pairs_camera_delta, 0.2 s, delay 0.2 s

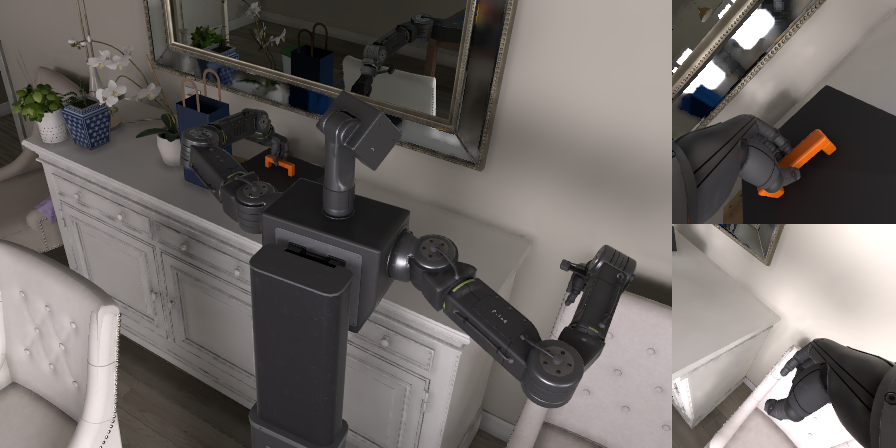R 537 162 1427, -22 76 61, 36 -52 77, 22, tips 13 15 105, 13 63 106, 5 36 62, -8 34 55, -18 33 50. L -183 -206 2014, -2 82 58, -58 46 -67, 13, tips 13 -25 104, 19 -50 105, 4 -51 105, -10 -51 102, -23 -47 91. Base. Camera 2078, 4 -82 -57

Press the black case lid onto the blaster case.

R: position x=+0 y=+0 z=+1 grip=-1 thumb thumb_x=+0 thumb_y=+0 thumb_z=+0 index index_x=+0 index_y=-1 index_z=+0 middle middle_x=+0 middle_y=+0 middle_z=+0 ring ring_x=+0 ring_y=+0 ring_z=-1 little little_x=+1 little_y=+0 little_z=+0 | L: position x=+1 y=+2 z=+1 rotation rx=-0.1 ry=+0.0 rz=+0.0 grip=+3 thumb thumb_x=+0 thumb_y=+1 thumb_z=+0 index index_x=+0 index_y=-1 index_z=+0 middle middle_x=+0 middle_y=-2 middle_z=+0 ring ring_x=+0 ring_y=-2 ring_z=+0 little little_x=+0 little_y=-2 little_z=+0 | base forward=+0 left=+0 turn_left=+0.0
